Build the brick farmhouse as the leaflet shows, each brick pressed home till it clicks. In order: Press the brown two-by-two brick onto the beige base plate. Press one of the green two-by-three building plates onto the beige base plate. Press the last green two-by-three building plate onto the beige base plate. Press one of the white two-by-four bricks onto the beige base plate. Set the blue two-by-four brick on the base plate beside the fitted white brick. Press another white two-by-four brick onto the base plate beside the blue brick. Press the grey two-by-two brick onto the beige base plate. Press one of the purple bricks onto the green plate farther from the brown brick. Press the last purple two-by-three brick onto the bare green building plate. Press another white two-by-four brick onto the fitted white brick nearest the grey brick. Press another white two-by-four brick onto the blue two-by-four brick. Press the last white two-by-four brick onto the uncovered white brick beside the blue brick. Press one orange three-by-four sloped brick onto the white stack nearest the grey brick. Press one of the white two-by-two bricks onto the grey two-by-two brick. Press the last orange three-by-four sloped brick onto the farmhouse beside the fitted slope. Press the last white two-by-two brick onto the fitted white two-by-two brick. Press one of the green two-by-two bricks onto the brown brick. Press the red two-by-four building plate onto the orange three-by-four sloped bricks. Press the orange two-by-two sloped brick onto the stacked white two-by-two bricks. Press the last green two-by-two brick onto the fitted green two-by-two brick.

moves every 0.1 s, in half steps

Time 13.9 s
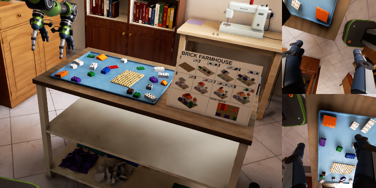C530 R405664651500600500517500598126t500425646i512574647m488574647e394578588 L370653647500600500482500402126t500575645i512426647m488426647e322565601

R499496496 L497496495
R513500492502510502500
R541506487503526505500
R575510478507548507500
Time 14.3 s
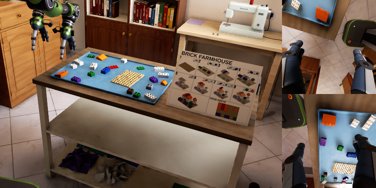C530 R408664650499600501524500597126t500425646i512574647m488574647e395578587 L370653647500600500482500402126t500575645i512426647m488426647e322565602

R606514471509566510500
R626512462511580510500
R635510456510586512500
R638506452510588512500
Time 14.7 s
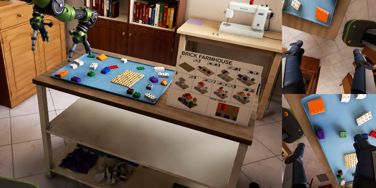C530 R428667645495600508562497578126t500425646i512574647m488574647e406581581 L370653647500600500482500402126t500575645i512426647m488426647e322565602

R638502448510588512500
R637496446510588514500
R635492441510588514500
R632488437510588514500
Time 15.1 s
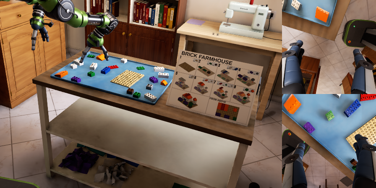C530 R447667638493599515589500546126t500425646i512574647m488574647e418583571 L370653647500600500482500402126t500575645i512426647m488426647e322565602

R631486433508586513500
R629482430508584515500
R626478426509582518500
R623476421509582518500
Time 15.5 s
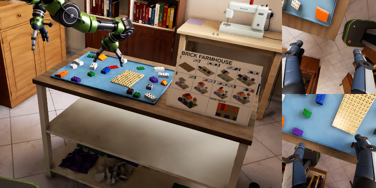C530 R470664626493597524600508495126t500425646i512574647m488574647e427584561 L370653647500600500482500402126t500575645i512426647m488426647e322565602

R621474419511580518500
R619472416511580518500
R618470414511578518500
R614466414513578518500
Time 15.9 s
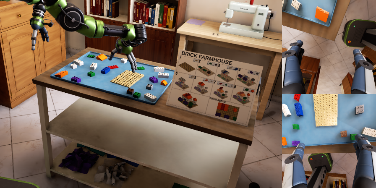C530 R490660613495595532587520455126t500425646i512574647m488574647e433585550 L370653647500600500482500402126t500575645i512426647m488426647e322565602

R614466414513578516500
R612464411515576517500
R612464411516576515500
R612462411516574515500
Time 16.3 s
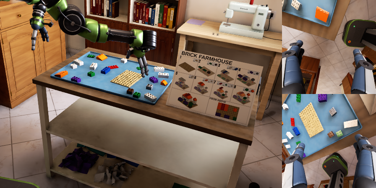C530 R508655599502592540559532426126t500425646i512574647m488574647e437585540 L370653647500600500482500402126t500575645i512426647m488426647e322565602

R610462413518574513500
R612460413518574511500
R610462413519574509500
R611460415519574507500
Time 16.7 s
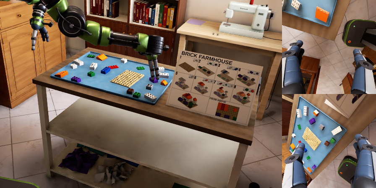C530 R526649586513588546523543413126t500425646i512574647m488574647e440584532 L370653647500600500482500402126t500575645i512426647m488426647e322565602

R611460415517574505500
R611460415518574503500
R611460415516574501500
R609460415516576499500
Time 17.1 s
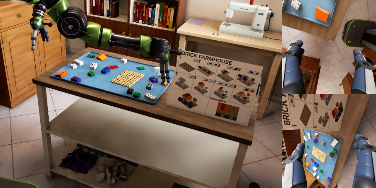C530 R544643573530584546487551415126t500425646i512574647m488574647e441584527 L370653647500600500482500402126t500575645i512426647m488426647e322565602

R608460415515576496500
R604460414515574494500
R596462413513572492500
R585466419512568492500
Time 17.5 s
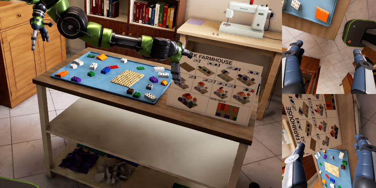C530 R561638559548579537456558431126t500425646i512574647m488574647e442583524 L370653647500600500482500402126t500575645i512426647m488426647e322565602

R569470426509560493500
R550476445505544495500
R526484466503526496500
hold
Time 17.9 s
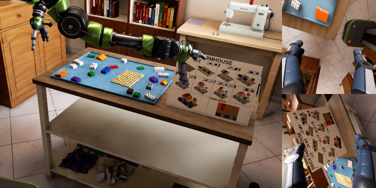C530 R570634550557577527443561445126t500425646i512574647m488574647e443583524 L370653647500600500482500402126t500575645i512426647m488426647e322565602

hold
hold
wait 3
R496494499
R494494499
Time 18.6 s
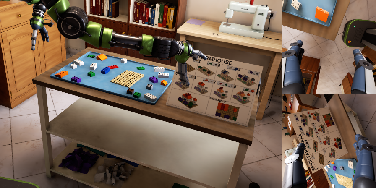C530 R570634550558577526443562446126t500425646i512574647m488574647e442583524 L370653647500600500482500402126t500575645i512426647m488426647e322565602

hold
hold
R496494497
hold
hold
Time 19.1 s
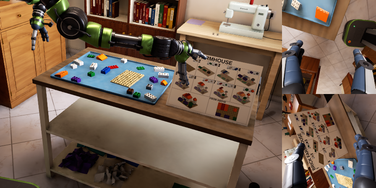C530 R569634550558577527443562446126t500425646i512574647m488574647e442583524 L370653647500600500482500402126t500575645i512426647m488426647e322565602

R474500508488486498500 L477518502506512499500t500497500i500504500m500504500
R450504518477470494500 L458540507514526498500t500488500i500512500m500512500
R422510530465454492500 L433558511525542496500t500488500i500512500m500512500
R405514533457446493500 L417564512535552496500t500489500i500511500m500511500
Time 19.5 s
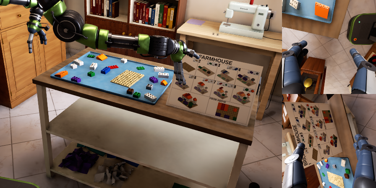C530 R562635553556579526455555430126t500425646i512574647m488574647e438586524 L364659649502600508469508405109t500564646i512438647m488438647e319571599

R395520535450444494500 L400556506540560492500t500489500i500511500m500511500
R389526534446444495500 L388540493542566493500t500489500i500511500m500511500
R385530534444444495500 L377522484542568491500t500489500i500511500m500511500
R379532535440442494500 L367504472538570492500t500489500i500511500m500511500
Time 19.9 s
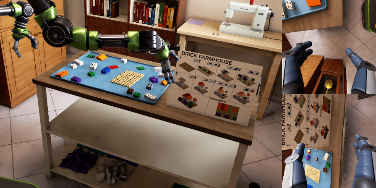C530 R547639558552583519478535409126t500425646i512574647m488574647e428593526 L349665650511596525443527422087t500553646i512448647m488448647e302591581

R370532535438440496500 L360490464531570495500t500489500i500511500m500511500
R364530538436440495500 L355482460524570500500t500489500i500511500m500511500
R360526539436440495500 L353480455517566505500t500489500i500512500m500512500
R358522539436442495500 L354480451511564508500t500489500i500512500m500512500
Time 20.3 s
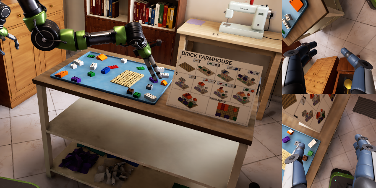C530 R524645565550586505514497401126t500425646i512574647m488574647e415598528 L325663644525591532418538458058t500539646i512463647m488463647e284602560

R358518539438442496500 L356480450506560511500t500496499i500503499m500503499
R358512539442442496500 L359480448502558514500t500485497i500511498m500511498
R358508539444444497500 L361482446499556518500t500496499i500503499m500503499
R358504539448444497500 L361480444496552522500t500487497i500511498m500511498
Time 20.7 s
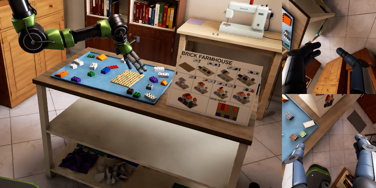C530 R502647572553585493543466416126t500425646i512574647m488574647e402602530 L302660636528593524406532486040t500528644i512471646m488471646e275605545

R356502539450444498500 L362480442494550523500t500503501i500499501m500499501
R356498537452442498500 L362478440492548525500
R356498535456440497500 L364476441490548525500
R357498533458440497500 L366474439489544527500
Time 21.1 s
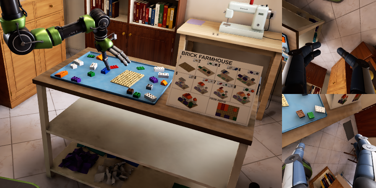C530 R480647578557581489564447445126t500425646i512574647m488574647e390604527 L281657627521597514403520511042t500530645i512471646m488471646e272604534

R355498531462438498500 L368472440487542528500
R354498526464434498500 L376470441487538528500
R354500524466430498500 L388470445487534528500
R355504518470426499500 L403472449488528526500
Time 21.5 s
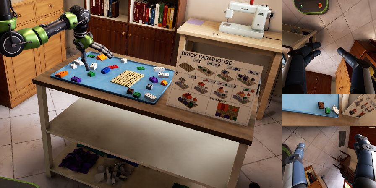C530 R457647583562578494577438483126t500425646i512574647m488574647e380605520 L261653618508600504405507530043t500531645i512470647m488470647e273603526

R356506514472422499500 L420476458490524523500
R355510508475416502500 L448482471
R356512502479412505500 L472490485
R357514494483406507500 L489496492
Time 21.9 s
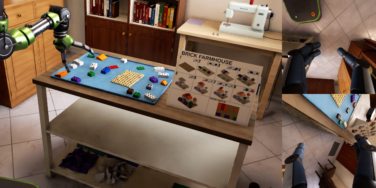C530 R434648586560579512575439527126t500425646i512574647m488574647e375603509 L252650614501600500407501538043t500531645i512470647m488470647e275602522

R358516487486402510500
R361516481490398512500
R365514473493398515500
R375510469497400518500
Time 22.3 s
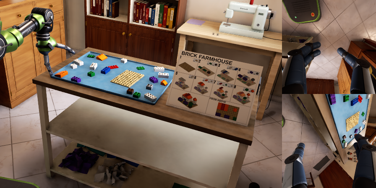C530 R414651584545583533556445562126t500425646i512574647m488574647e374600495 L252650614500600500408500538043t500531645i512470647m488470647e275602522

R386506465501406516500
R402500465501418516500
R420498466502432512500
R447498477503456509500
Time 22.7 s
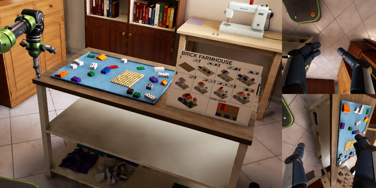C530 R396651579516586549522448583126t500425646i512574647m488574647e374595483 L252650614500600500407500538043t500531645i512470647m488470647e275602522

hold
hold
R498498500500496502500
hold
